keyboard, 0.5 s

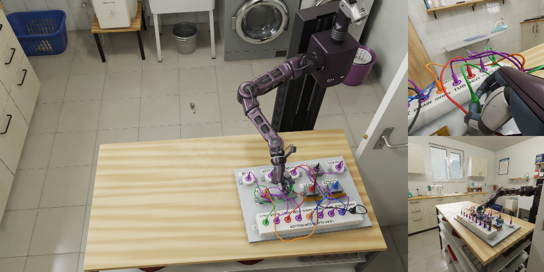R 319 1348 750, 61 56 -56, -65 -7 -76, 2, tips 15 28 90, 15 47 92, 6 38 53, -8 36 47, -18 35 43. Base. Camera 1427, -2 79 61, 100 3 0

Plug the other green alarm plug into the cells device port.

> f3 k1 l1 x2
